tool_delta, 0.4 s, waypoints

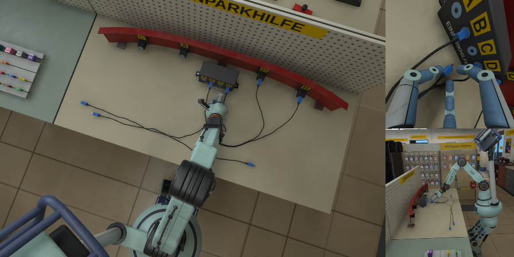R 124 1163 290, 17 70 69, 93 -35 13, 30, tips 0 -23 146, 20 12 146, -20 12 146. Base. Camera 1193, 0 99 13, 100 0 0

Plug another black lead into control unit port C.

R497498516500500500501i500500500m499500500 B500500500
